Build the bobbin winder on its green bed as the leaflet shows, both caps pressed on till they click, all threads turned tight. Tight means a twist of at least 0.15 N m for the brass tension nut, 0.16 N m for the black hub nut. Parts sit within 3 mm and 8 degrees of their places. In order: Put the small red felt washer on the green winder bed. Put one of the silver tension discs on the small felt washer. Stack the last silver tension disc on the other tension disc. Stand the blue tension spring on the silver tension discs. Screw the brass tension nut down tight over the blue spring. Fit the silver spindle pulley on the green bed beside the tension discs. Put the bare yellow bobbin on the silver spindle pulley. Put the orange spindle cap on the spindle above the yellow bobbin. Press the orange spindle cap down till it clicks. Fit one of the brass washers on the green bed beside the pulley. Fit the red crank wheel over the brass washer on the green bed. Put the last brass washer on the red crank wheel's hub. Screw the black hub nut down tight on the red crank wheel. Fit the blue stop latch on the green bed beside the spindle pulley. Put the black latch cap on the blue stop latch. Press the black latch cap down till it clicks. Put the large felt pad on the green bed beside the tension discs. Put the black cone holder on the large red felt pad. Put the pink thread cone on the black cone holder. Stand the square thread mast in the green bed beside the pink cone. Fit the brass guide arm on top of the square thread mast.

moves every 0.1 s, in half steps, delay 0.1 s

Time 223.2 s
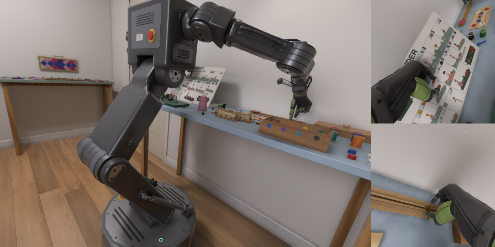C516 R649539476496599510586498551016t515525625i515569625m506543574r490540566l479539559e585477397 L503499580500600501401500490013t515473624i515433625m506456574r490459566l479460560e408472566

R497498502
hold
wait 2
R497504500
R496510498
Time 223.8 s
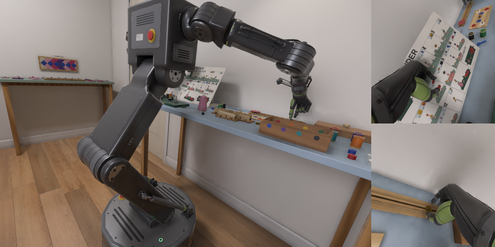C516 R649539476496599510586498551016t515525625i515569625m506543574r490540566l479539559e585477398 L503499580500600501401500490013t515473624i515433625m506456574r490459566l479460560e408472566

R496514498
R499512498
R499508498
R497504500
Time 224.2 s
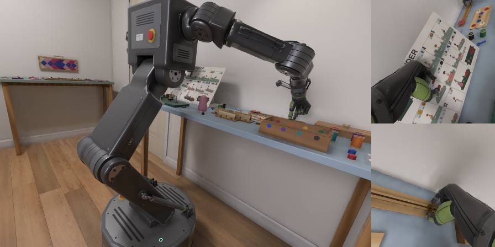C516 R649542476496599510586498551016t515525625i515569625m506543574r490540566l479539559e585479398 L503499580500600501401500490013t515473624i515433625m506456574r490459566l479460560e408472566

hold
hold
hold
Rt500506500i500497501
hold
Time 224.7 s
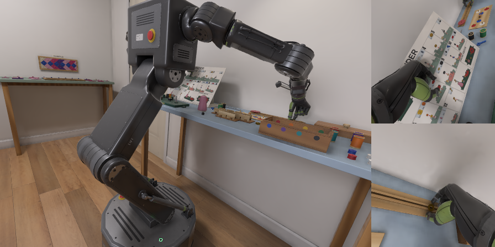C516 R649543476496599510586498551016t515525625i515569625m506543574r490540566l479539559e585479398 L503499580500600501401500490013t515473624i515433625m506456574r490459566l479460560e408472566

Rt500506500i500496500
Rt500506500i500493500
Rt500505500
Rt500500499i500494500
